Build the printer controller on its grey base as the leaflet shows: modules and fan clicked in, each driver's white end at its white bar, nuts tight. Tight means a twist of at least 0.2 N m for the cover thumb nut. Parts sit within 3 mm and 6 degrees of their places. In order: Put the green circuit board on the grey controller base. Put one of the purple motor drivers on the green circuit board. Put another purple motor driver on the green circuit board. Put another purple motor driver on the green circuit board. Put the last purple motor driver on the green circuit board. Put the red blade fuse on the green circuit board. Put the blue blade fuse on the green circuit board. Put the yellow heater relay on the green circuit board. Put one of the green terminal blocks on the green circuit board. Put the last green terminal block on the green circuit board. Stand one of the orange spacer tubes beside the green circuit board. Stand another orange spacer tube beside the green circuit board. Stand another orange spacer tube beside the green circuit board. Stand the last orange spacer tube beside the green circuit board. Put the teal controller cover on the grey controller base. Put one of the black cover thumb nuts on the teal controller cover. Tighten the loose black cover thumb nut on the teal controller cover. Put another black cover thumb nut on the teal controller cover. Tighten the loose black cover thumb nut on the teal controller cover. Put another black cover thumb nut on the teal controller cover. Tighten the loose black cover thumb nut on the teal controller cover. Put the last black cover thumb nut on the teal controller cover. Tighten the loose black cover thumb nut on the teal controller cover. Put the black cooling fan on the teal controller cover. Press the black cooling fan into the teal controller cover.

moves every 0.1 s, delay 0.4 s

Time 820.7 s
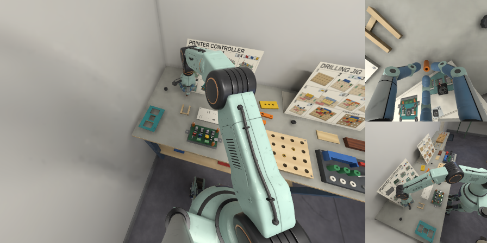C563 R511657389500600500496500600027t500479646i518510646m481511647e532563311

hold
hold
R500500500t500504500i496498500m504497500
hold
Rt500504500i496498500m504497500
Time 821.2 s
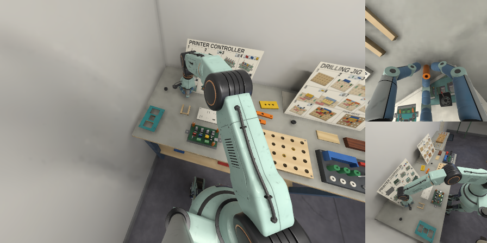C563 R511662389500600500496500600027t500479646i518510646m481511647e532567312

Rt500504500i496498500m505498500
Rt500504500i496498500m505498500
Rt500504500i496498500m505498500
Rt500504500i495498500m502498500
Rt500502499i496498498m504498498
Rt500505497i492496495m508495495
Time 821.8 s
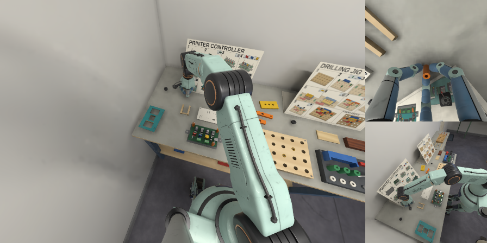C563 R511662389500600500496500600017t500484646i514508647m486508647e532567312

Rt500508495i489493492m512493492
Ri490494494
Rm511495494
hold
hold
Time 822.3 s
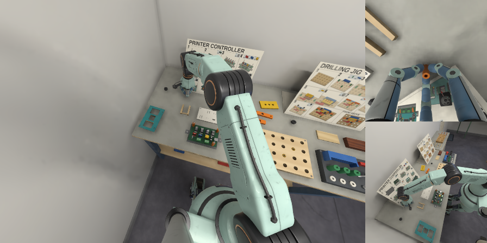C563 R511662389500600500496500600011t500486647i511507647m488507647e532567312

R500494500
R500486500
R500475500
R500466499499499500500
R501456492499493500500
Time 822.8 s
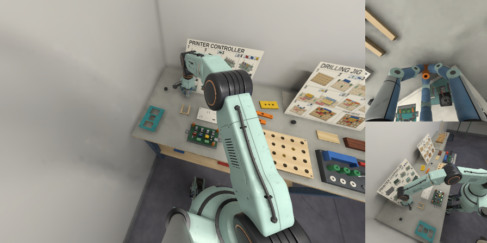C563 R511662389500600500496500600010t500487646i511506646m489506646e532567312

R502455482500486500500
R502464466500477500500
R503476452500467500500
R504488444500460500500
R504496442499456499500
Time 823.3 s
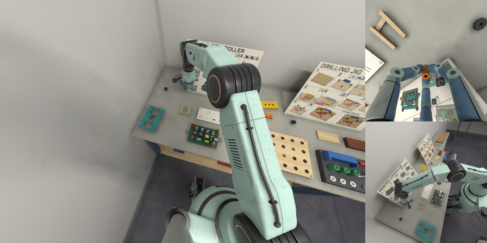C563 R511647388500600500491500600010t500487646i511506646m489506646e533558308

R504500443499453499500
R504501443499451500500
R504500441499450500500i491493495
R504500440499451499500
R504500442499453499500
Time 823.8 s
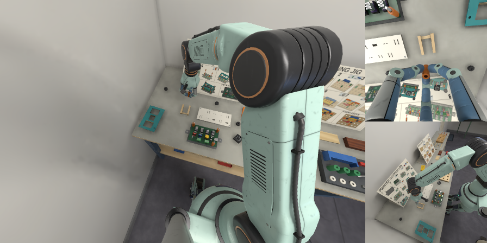C563 R513636363500600501434499575010t500487646i511506646m489506646e537531290

R504500443499457500500
R504501445499462500500
R504503450499469500500
R502510465499477500500
R501516483499486500500
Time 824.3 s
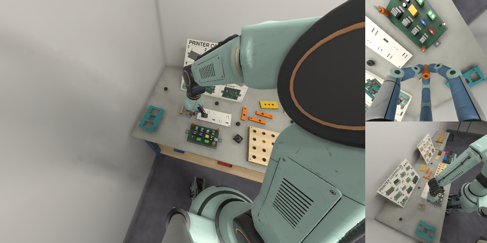C563 R515636331500600501400500494010t500487646i511506646m489506646e541516271

R500512494
hold
R500500500500500500500
hold
R500501500
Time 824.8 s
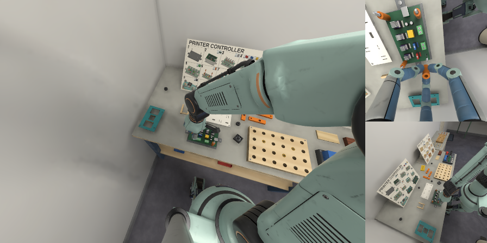C563 R516640309500600500416500445010t500487646i512506646m489506646e543510261

R500503500500500499500
R500506500501500499500
R500507500501500499500
R500506499
R500504500
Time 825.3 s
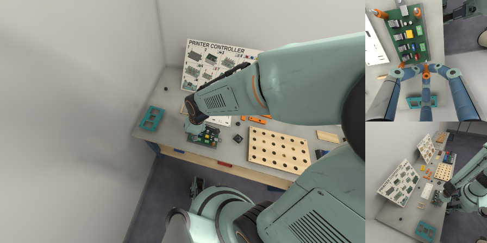C563 R516641309500600500417500444010t500487646i512506646m489506646e543511262

hold
hold
hold
R500502500499500500500
R500504500497500500500i490494494m509495495
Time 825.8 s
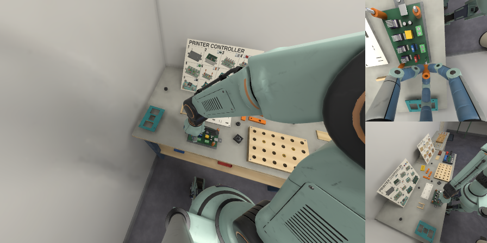C563 R516644309501600500417501444010t500487646i512506646m489506646e542512264

R499504500
R499503500
R499503500
hold
R499502501
hold
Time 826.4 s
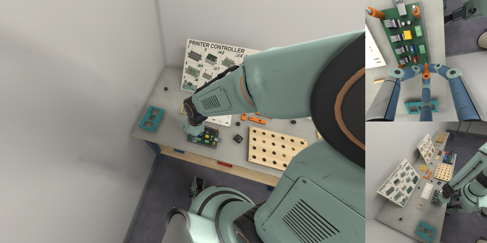C563 R516645309501600498417500444010t500487646i511506646m489506646e541513265

R500502500
R501502499
hold
hold
hold
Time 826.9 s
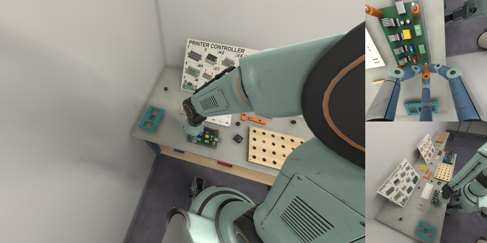C563 R516646309501600498417500444010t500487646i511506646m489506646e541513267

R500505500
R500510500
R500514500
R500517500
R500518500
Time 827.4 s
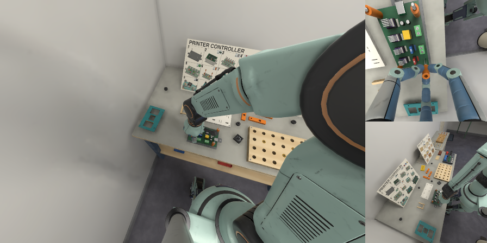C563 R516647309501600498417500444010t500487646i511506646m489506646e541513267

R500517500
R500513500
R500508500
R500504500
hold
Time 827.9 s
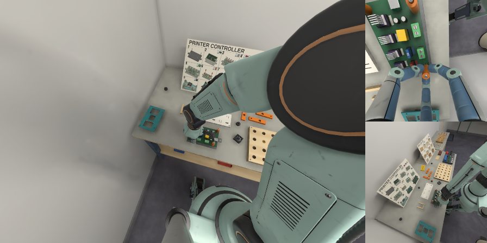C563 R516656309501600498417500444010t500487646i511506646m489506646e538517273

hold
Rt500506497i493495496m507496496
Rt500502499i497498499m502499499
Rt500499500i501501500m499501500
Rt500497500i503502500m497502500
Rt500495500i504502500m496502500
hold
Rt500498500i503502500m497502500
Rt500499500
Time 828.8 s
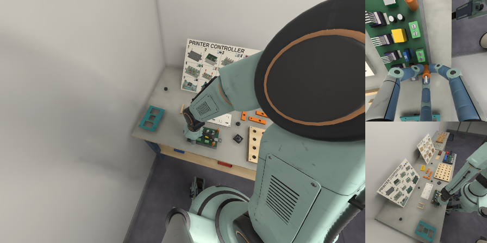C563 R516659309501600498417500444012t500486646i512506646m488507646e536519276

hold
hold
Rt500499501
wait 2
R500489500t500488500i511507500m489507500
R500479500t500476500i521513501m479512501
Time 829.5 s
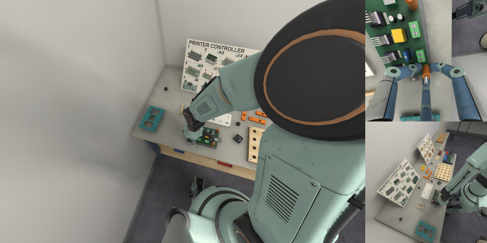C563 R516659309501600498417500444023t500480646i517509646m483510646e536519276

R499476500t500468500i530517500m470517500
R497477501t500463500i534519500m466519500
R491479504499502500500t500465499i533518499m468519499
R486483507499503500500i522513499m478513499
R482488509500503500500t500489499
R479492510500503500500t500496500
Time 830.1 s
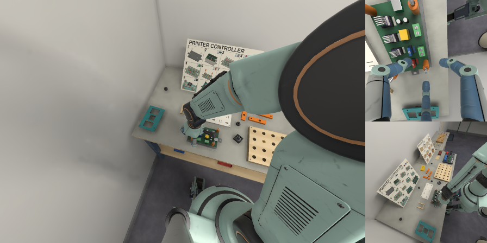C563 R515650309501600498417500444076t500453647i539523647m461523647e539516271

R478495510500503500500
R478497510500504501500
R478498511500505501500
R479500510500504500500
R478500510500504500500
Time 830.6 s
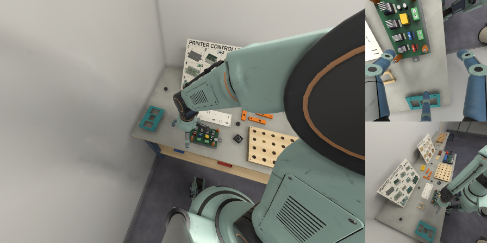C563 R507643313502600497414500448137t500423647i566538647m434538647e538514268

R477500510500505501500
R478500511501505501500
R479501510501505501500
R478500510500505501500
R478500510500505500500
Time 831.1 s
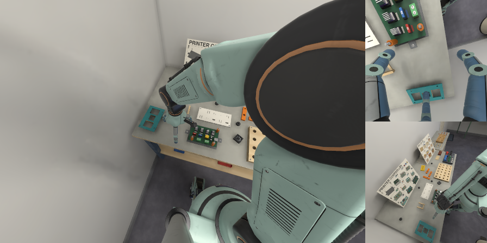C563 R495642319501600497410500456138t500423647i566538647m434538647e532518271

R478500511501505500500
R478500510501505501500
R478500510500505501500
R478500510500505500500
R478500511500505500500
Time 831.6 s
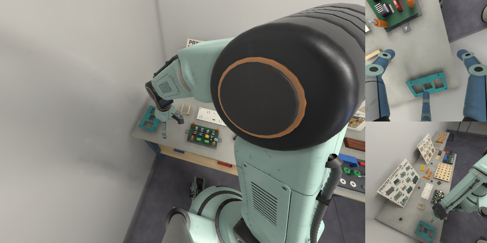C563 R483642325501600498407500464138t500423647i566538647m434538647e525522275

R478500510501504501500
R478500510501504501500
R478501510500504500500
R478502511500504500500
R479504510501503501500
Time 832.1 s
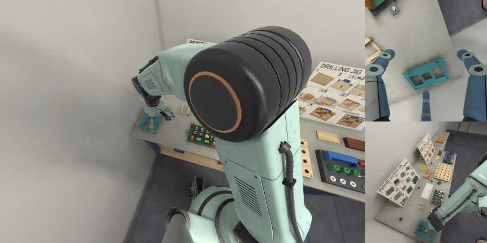C563 R471642331500600498404500474138t500423647i566538647m434538647e518528279

R486510507501503501500
R492515504
R496511502500501500500
hold
hold
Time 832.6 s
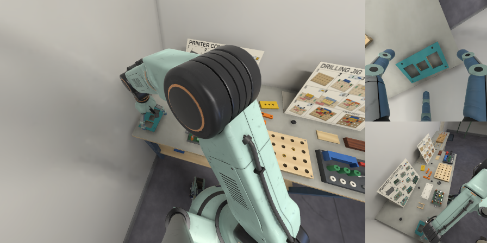C563 R459644336499600499402499480138t500423647i566538647m434538647e511535283

hold
R496508503
R492517506501500499500
R492524505
R495525503
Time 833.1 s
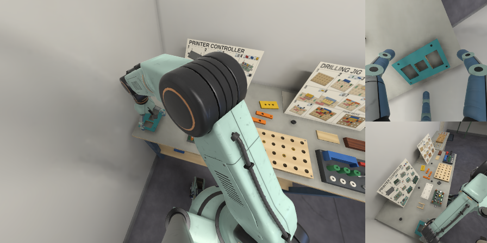C563 R458647337499600499402499482138t500423647i566538647m434538647e509538285

R498522502501500500500
R500518500
R500513500
R501509500
R501505500
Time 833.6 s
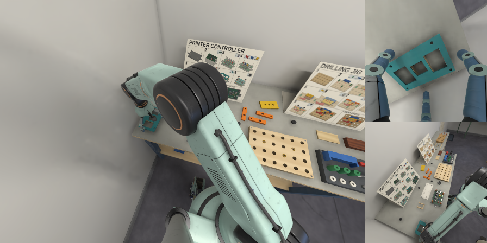C563 R455658339501600500402501482138t500423647i566538647m434538647e505545288

hold
hold
Rt500506500i496497500m505497500
hold
Ri496497500
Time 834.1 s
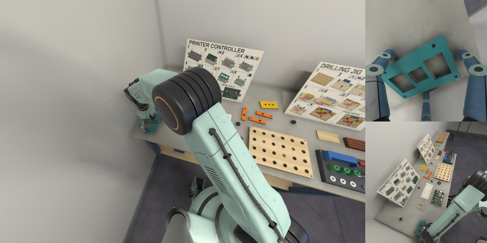C563 R455663339501600500402501482138t500423647i566538647m434538647e503548289

Rt500502500i496498500m504498500
Ri496498500m504497500
Rt500502500i496498500m504497500
Rt500503500i496498500m504497500
Rt500504500i496498500m505498500
Rt500504500i496498500m505498500
Rt500501500i496498501m504498501
Rt500503501i493496501m506496501
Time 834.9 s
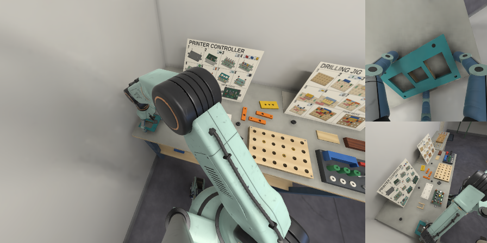C563 R455663339501600500402501482121t500430647i559534647m442533647e504548289

hold
Rt500504501i495497501
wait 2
R500494500m505496501
R500487500
R500478500
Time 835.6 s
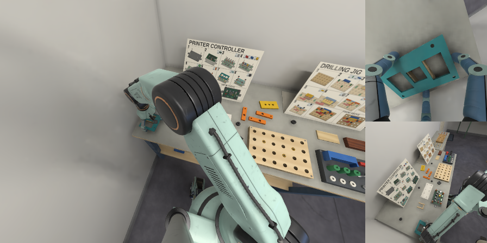C563 R455663339501600500402501482115t500431647i556532647m445532647e504548289

R500469500
R502459499500502500500
R507453497500505500500
R521456494499511500500
R535464490499518500500
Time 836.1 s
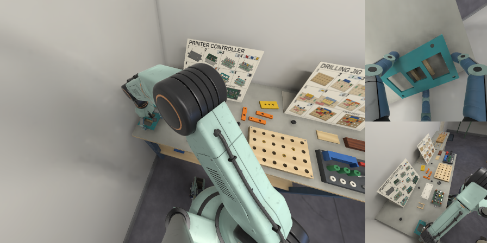C563 R455656339501600501402501482115t500431647i556532647m444532647e505546288

R545478487500523500500
R551490485500526499500
R552498485499528499500i497497500m504495500
R553500485499530500500
R554500484499532500500
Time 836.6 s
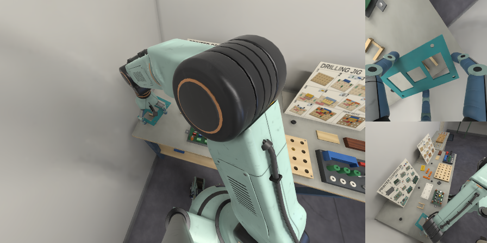C563 R466634335500600501400500503115t500431647i556532647m444532647e515531280

R555500484500533499500
R554500484500532499500
R553500485499531499500
R554500485499529499500
R553500485500527499500
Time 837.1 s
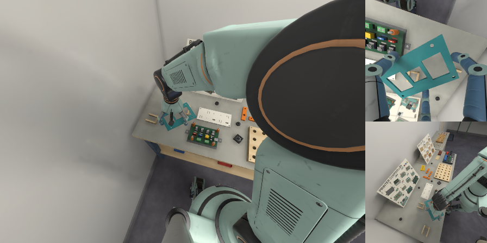C563 R495633326500600500417499556115t500431647i556531647m444531647e532517271

R550501485500523499500
R546503486500519499500
R530510492500513499500
R515515496499508499500
R505512499499504499500
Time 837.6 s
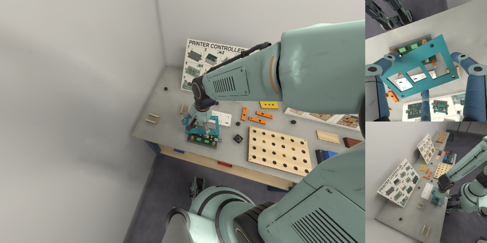C563 R524633318500600501459499591115t500431647i556531647m444531646e546510261

R501504500
hold
hold
R490507503500499499500
R481515506
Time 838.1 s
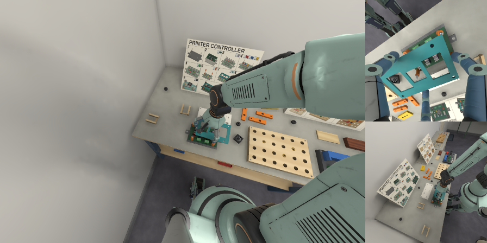C563 R535638314500600500476500597115t500431647i556531647m444531646e550509260

R481519506500499500500
R486519504500498500500
R493515502
R498511501
R500506500
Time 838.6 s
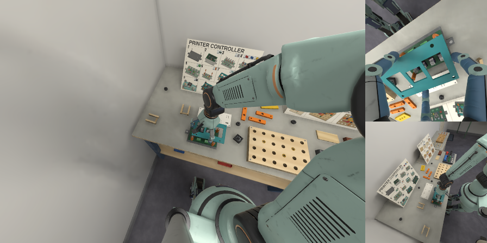C563 R530642316502600500475501597115t500431647i556531647m444531646e548511264

hold
hold
hold
R500500500
R499501500500501501500
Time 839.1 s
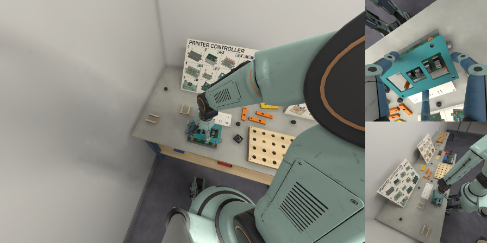C563 R528649316502600500473501596115t500431647i556531647m444531646e545515270

R499502500
R500503500
R500503500
R500503500t500505501i498498501m505496501
R500502500
R500502499
hold
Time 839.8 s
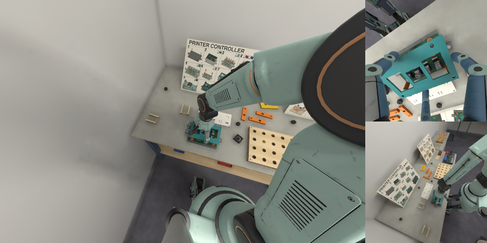C563 R527650316501600500474500597115t500431647i556531647m444531646e545515271

R500500500
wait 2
R500503501
R500505501
R499506501
R499505500
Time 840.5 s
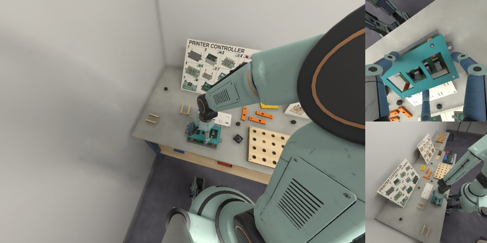C563 R527651316501600500474500597115t500431647i556531647m444531647e544516272

hold
R500501499
hold
R501501500
R501501501
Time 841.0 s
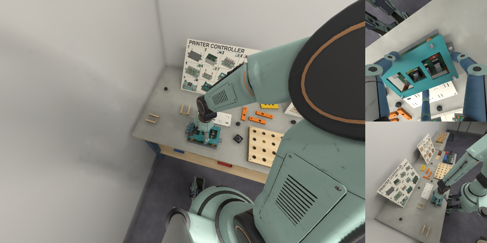C563 R527653317501600500474500597115t500431647i556531647m444531647e544517274

R500501501
R499501501
hold
R499501500
hold
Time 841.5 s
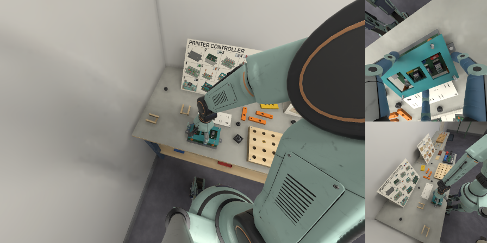C563 R528654317501600500474500597115t500431647i556531647m444531647e544517274

R500501500
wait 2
R500500500t500504501i498499500m504497501
R500499500t500501500i499500500m501499500
Rt500499500i501501500m499501500
R500499500t500497500i503502500m497501500
Rt500495500i505503500m496502500
Rt500494500i506504500m492505500
Rt500497500i505504500m494504500
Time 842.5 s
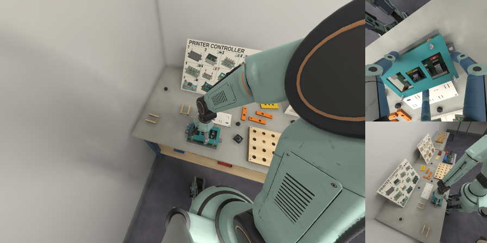C563 R527654317501600500474500597116t500430647i556531647m444531647e544517274

Rt500500499
Ri502502499
Rm500501500
hold
hold
R501488501t500513500i490494500m510495500
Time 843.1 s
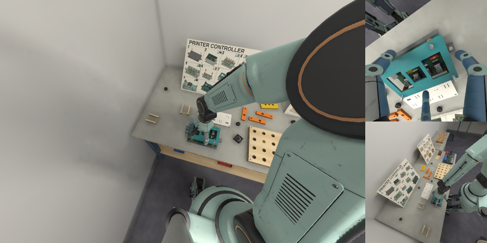C563 R527654317501600500474500597132t500425647i564536647m436536647e544517274

R502477503i489494500
R506477509500502500500i490494500m509495500
R510483518500504500500t500505500i490494500m509495500
R513491524499504500500t500503500i489494500m510494500
R515496526500505500500t500504500i489494500m509494500
R516499526500506500500t500506500i489494500m510494500
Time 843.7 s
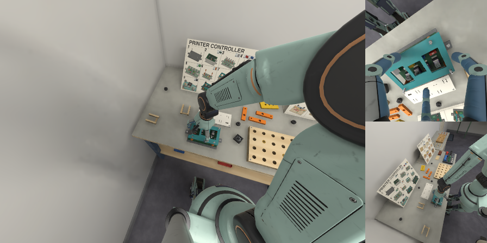C563 R528647318501600500475500597112t500437646i556532647m444533647e545515271

R516499526500506500500t500508500i489494500m510494500
R515500526500506499500t500509500i490494500m510494500
R515500526501506499500t500509500i490494500m511494500
R515500526501507500500t500511500i489494500m511494500
R516500526501507500500t500512500i490494500m511494500
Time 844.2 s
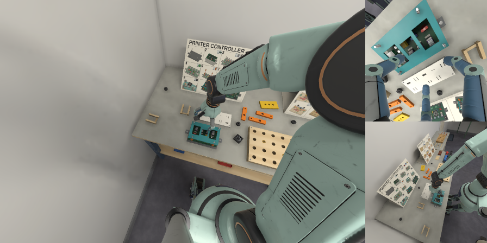C563 R536644331500600499484501599086t500444646i541523647m457525647e548516273

R516500526500507500500t500512500i495498500m505497499
R515500527500507500500t500512500i496498500m505497500
R515500526501507500500i499500500m501499500
R515500525501507500500t500502499i494496498m507496498
R515500526501506500500t500504500i499499500m502499500
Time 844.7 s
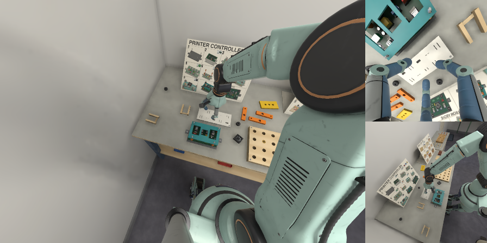C563 R544644345500600500496500600052t500460646i526515647m472516647e551521281

R515501526500506500500t500502500i497498499m503498499
R515503526500505500500t500504500i496498499m504498499
R515506525501505500500t500501500i499500500m501500500
R513512522501504500500t500503499i497498499m504498499
R511518518501503500500t500501500i504502501m497502501
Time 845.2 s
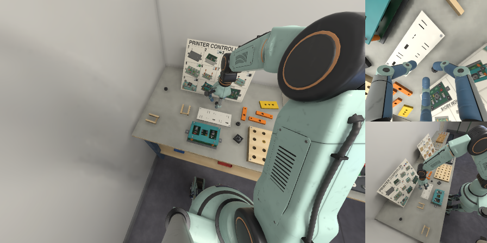C563 R553644359500600500509500600038t500470646i522513646m477513646e554528289

R506522510
R502522503500501499500
R500513501
R499504500
hold
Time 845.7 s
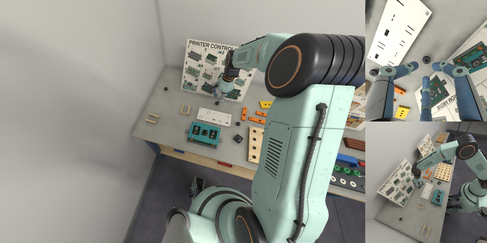C563 R560650370500600500517500599034t500473646i521512646m479512646e557538298

hold
R500509499
R500518499
R500520499
R500517500
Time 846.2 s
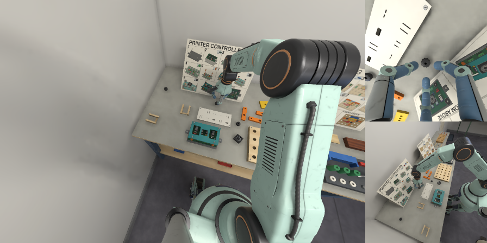C563 R560655371500600500517500599038t500473646i523513646m477514646e557541301

R500513500501501501500
R500509500
R500504500500500500500
hold
R500501500
